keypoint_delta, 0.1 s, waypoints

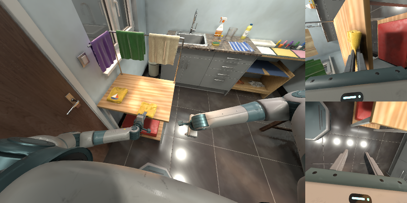R 250 708 294, 6 97 25, 22 -26 94, 60. L -64 766 460, 21 49 85, -12 87 -48, 7. Base. Head 14 52. Camera 1619, 0 79 61, 100 0 0

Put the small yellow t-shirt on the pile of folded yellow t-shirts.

R501500499 L511409546490547456491563462 B500500500 E501500
